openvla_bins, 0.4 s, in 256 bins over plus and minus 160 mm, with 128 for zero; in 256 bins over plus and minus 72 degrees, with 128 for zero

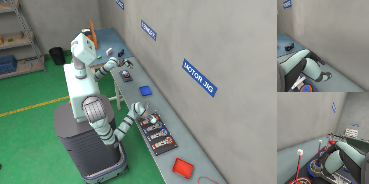R 152 232 1236, 62 50 61, 45 40 -79, 0, tips 18 37 68, 15 40 104, 5 37 62. L -58 -237 1557, 79 50 36, -11 70 -71, 18, tips 13 -18 105, 12 -61 106, 5 -36 62. Base. Camera 1080, 0 -71 -70

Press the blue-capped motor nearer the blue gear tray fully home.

90 109 87 128 128 128 0 128 128 128 128 130 129 128 128 128 127 128 128 128 128 128 57 128 128 128 128 128 128 128 128 128 128 128 128
